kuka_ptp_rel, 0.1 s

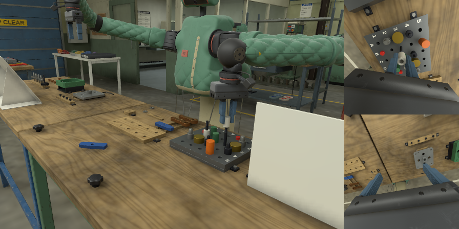R joints 107 48 -85 104 -75 104 -122, 737 -229 363, 0 0 -100, 0 -100 0, 110. L joints 94 91 -94 114 89 -90 86, 582 625 121, 0 0 -100, 89 -45 0, 21. Torso joints 664. Base. Camera 1212 1095 382, -61 -73 -31, -77 64 1

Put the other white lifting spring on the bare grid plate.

L: PTP_REL {A1 -0.20, A2 0.02, A3 -0.08, A4 0.05, A5 -0.11, A6 0.25, A7 0.03}
L: GRIP(0.2)
